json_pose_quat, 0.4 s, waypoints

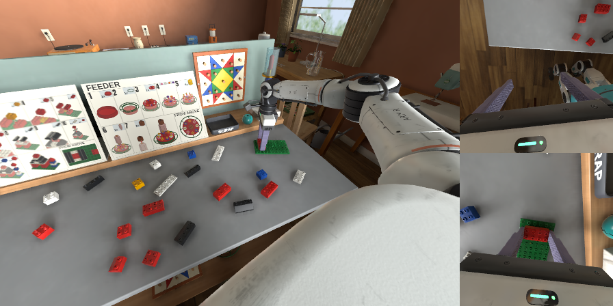R 533 -498 29, 0 0 -100, 83 -56 0, 62. L 281 381 302, 0 0 -100, 0 -100 0, 128. Base. Head -34 44. Camera 138 -47 514, 60 -41 -69, -56 -83 0
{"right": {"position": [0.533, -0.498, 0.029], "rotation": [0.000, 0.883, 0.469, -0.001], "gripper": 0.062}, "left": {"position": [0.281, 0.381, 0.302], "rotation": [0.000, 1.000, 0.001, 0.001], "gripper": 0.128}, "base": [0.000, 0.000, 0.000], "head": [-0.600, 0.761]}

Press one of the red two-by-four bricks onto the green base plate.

{"right": {"position": [0.532, -0.499, 0.013], "gripper": 0.053}}
